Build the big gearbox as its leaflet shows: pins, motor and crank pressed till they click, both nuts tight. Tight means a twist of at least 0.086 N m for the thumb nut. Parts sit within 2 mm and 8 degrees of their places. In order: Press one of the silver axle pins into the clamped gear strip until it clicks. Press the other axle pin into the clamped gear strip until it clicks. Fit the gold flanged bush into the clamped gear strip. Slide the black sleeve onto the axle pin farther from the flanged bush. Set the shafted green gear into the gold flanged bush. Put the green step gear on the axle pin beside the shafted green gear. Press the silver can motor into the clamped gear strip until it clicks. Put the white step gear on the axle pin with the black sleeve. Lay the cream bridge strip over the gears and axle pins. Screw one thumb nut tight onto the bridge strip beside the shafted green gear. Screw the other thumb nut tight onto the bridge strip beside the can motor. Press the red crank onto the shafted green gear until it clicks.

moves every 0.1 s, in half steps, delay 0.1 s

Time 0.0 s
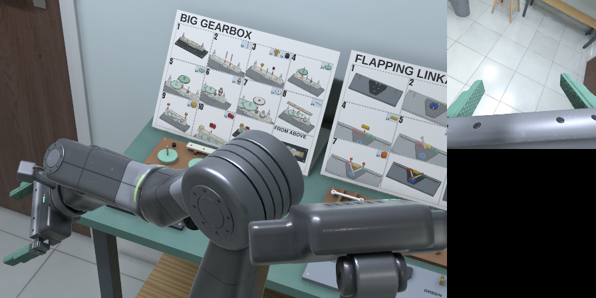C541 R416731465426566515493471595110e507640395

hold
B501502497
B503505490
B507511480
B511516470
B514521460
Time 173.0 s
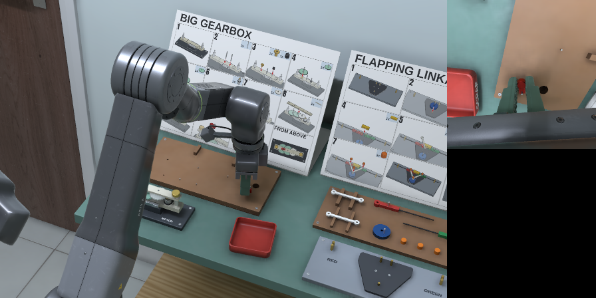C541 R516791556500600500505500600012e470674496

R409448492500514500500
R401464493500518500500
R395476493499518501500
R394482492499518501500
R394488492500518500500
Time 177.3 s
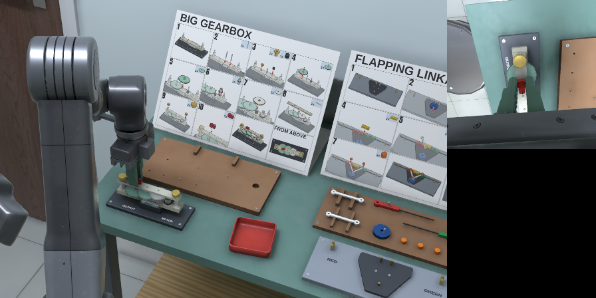C541 R457784552500600500539500592012e443664483

hold
R499498499
R499502499
R500504497
R501504499
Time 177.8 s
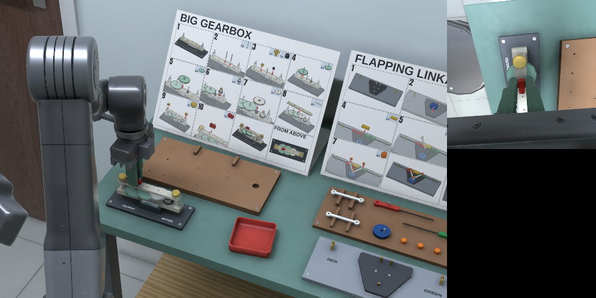C541 R457784552500600500539500592012e443664484

R501502499
hold
hold
R500500497500500500510
hold
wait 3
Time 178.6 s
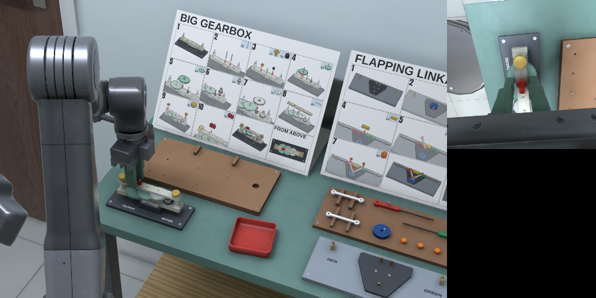C541 R457785552500600500539500592022e443664484

hold
R501478499
R500454497
R498436490506500497500
R495430482513500495540
R495434476521500492540
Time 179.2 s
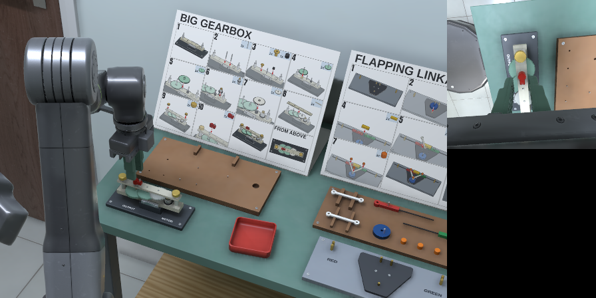C541 R457774551502600503539497592022e443659473

R493442475528500488540
R492446471532500486540
R492446468532500486523
R493444466532500486500
R493446469531500487500
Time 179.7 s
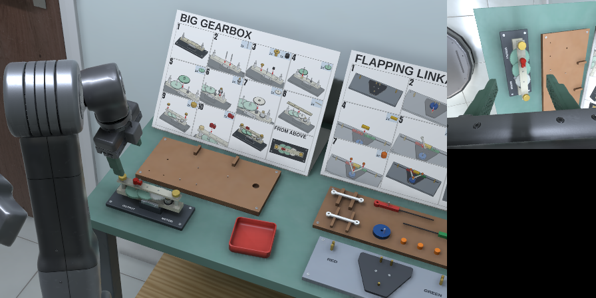C541 R455758543513594530537467587071e443653444

R495456476525500491500
R495470485518500492500
R497484492
hold
R501500501500500500500
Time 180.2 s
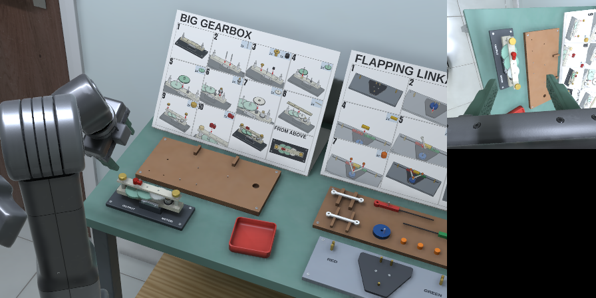C541 R453749538520587546534450580071e446653431

hold
hold
hold
hold
hold
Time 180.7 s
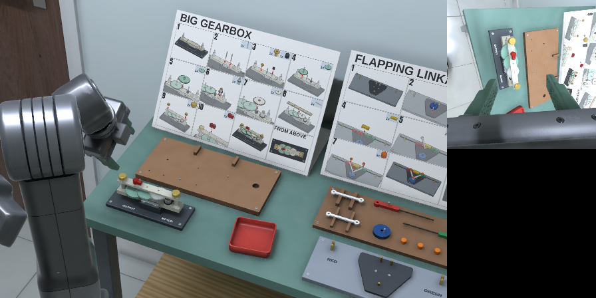C541 R453749538520587546534450580071e446653432

hold
hold
hold
hold
hold
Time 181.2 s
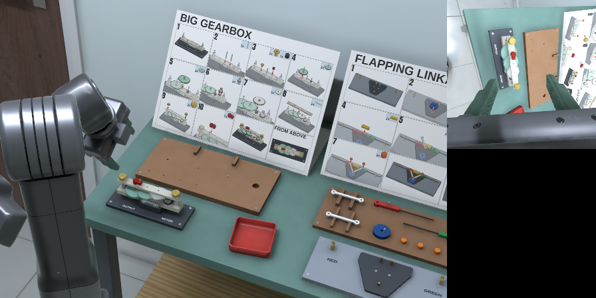C541 R453749538520587546534450580071e446653432

done
